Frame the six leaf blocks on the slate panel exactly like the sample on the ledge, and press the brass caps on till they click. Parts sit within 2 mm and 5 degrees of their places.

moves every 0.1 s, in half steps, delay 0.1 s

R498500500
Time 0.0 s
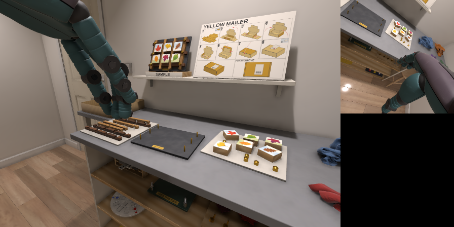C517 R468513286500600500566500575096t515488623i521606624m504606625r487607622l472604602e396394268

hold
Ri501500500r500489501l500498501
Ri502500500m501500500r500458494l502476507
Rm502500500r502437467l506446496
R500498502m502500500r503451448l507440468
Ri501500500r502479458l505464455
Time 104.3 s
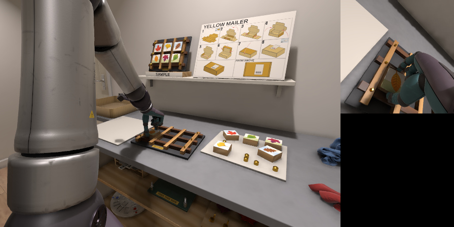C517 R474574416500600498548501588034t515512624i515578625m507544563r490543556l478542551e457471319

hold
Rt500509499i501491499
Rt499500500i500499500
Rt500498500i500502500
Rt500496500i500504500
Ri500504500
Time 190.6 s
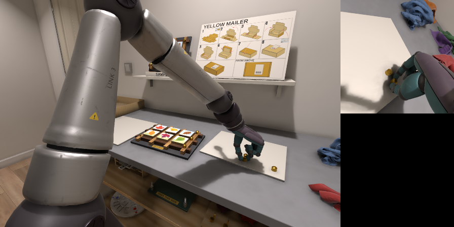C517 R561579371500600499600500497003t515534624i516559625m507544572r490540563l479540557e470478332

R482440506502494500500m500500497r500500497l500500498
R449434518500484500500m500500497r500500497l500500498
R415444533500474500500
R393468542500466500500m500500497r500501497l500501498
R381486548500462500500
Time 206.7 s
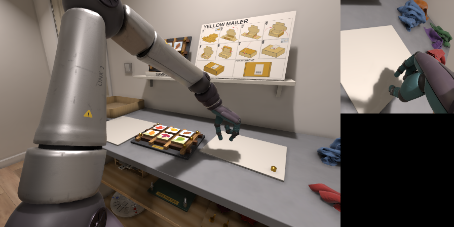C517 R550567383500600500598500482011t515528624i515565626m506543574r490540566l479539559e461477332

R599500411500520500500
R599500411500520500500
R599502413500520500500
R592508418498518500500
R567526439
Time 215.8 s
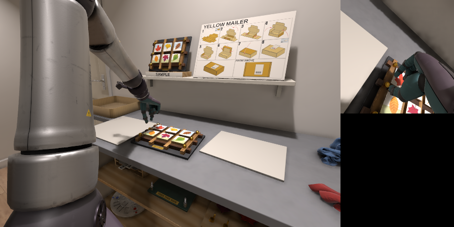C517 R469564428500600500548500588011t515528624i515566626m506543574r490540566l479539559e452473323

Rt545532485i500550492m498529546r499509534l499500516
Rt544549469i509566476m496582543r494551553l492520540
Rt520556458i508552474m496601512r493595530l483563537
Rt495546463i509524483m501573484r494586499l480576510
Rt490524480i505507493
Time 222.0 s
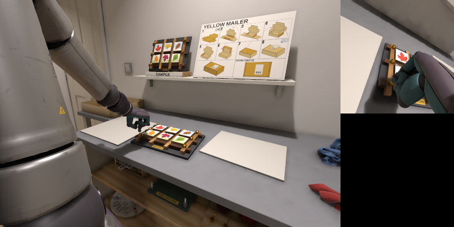C517 R460570411502598519567484573000t521544580i517548625m506544574r490540566l478538560e439470309

R501530496
R499538496
R499538496498500500500
hold
hold
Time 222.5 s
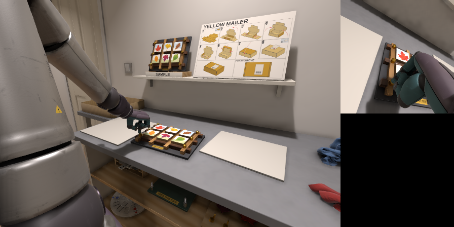C517 R460572411502598521567483573000t521544580i518547624m506544574r490540566l478538560e437471311

Ri499502501
R499538496
R499534496
R501510496
R508484500
R538478502496508499500
R572478506500516500500
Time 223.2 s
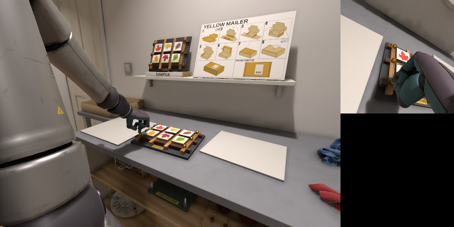C517 R460571411503598520566484573000t521544580i517549625m506544574r490540566l478538560e438471310

R603486506500522500500i500499500
R621492508500524500500
R629494510500526500500
R629496508500528500500
R629498508500528500500
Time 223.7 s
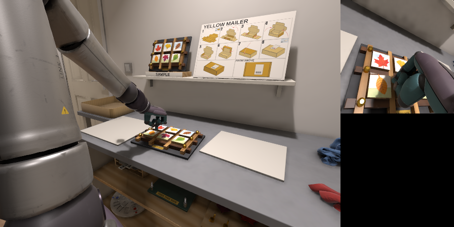C517 R482568413506598518577484562000t521544580i517547624m506544574r490540566l478538560e442471314

R629500508500528500500
R631502510502528500500
R629502508502528500500
R619502508500524498500
R601502506500522498500
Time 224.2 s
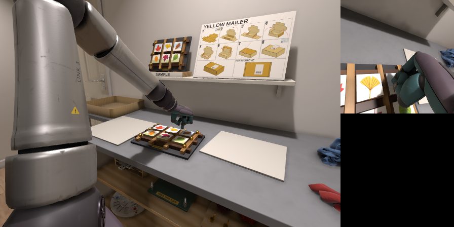C517 R512569416509598517589485543000t521544580i517547624m506544574r490540566l478538560e447475328

R565508502
R531512501
R507518497
R498522498
R497530497
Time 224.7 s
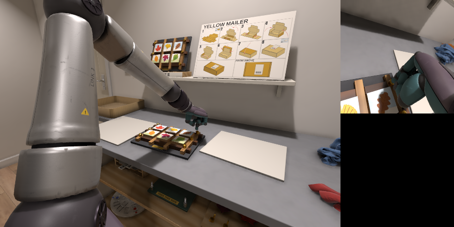C517 R526571417511598516592484535000t521544580i517547624m506544574r490540566l478538560e451478335

R497536495
R497538497
hold
hold
hold
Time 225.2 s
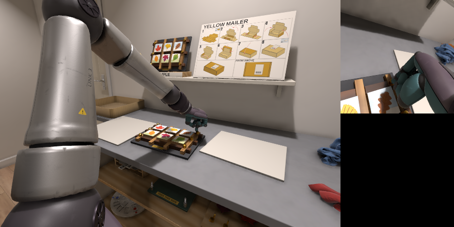C517 R526572417512598518592482534000t521544580i518545624m506544574r490540566l478538560e450479337

R498508498i499503501
R499482494i499504501
R487476466i499504501
R469474436i500503501
R452488412i500502501e476464423
R451500414e477470425
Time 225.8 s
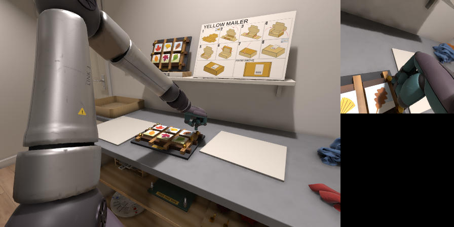C517 R524569412511598516592484535000t521544580i517547624m506544574r490540566l478538560e449476331

R468508440i499500500
R484514470i500499500
R496520491
R499524496
R501530496
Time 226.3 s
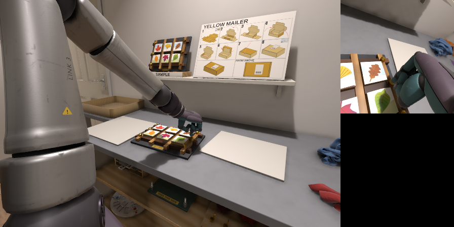C517 R517571400511598516592484535000t521544580i517548624m506544574r490540566l478538560e445473322

R497538495
R497538495
R497538495
Ri499503501
hold
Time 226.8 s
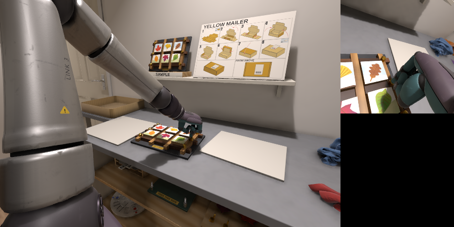C517 R517572401512598518592482534000t521544580i518546624m506544574r490540566l478538560e444474324

hold
R500508498i499504501
R499482494
R486476468i499504501
R469474438i499504501
R454488412i500502501
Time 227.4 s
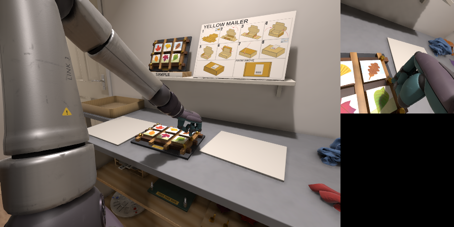C517 R516570398511598516592484535000t521544580i517547624m506544574r490540566l478538560e445472319

R454500412
R468510440i500501500
R486516472
R496522491
R498526498
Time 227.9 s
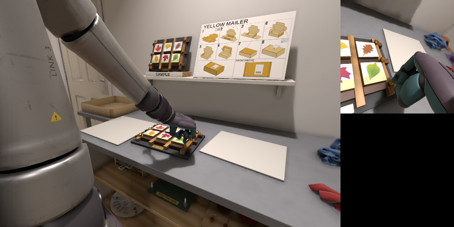C517 R508570384511598516592484535000t521544580i517548624m506544574r490540566l478538560e448468302

R498530498
R497538497i499503501
R497538497
R497538497497500503500i499504502
hold
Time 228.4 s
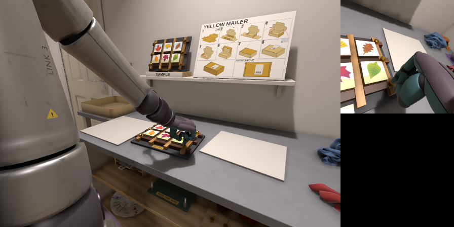C517 R509572384512598518592482534000t521544580i517546624m506543574r490540566l478538560e446468306

Ri499503501
Ri500502501
R497534497i499503501
R497518497
R495494497
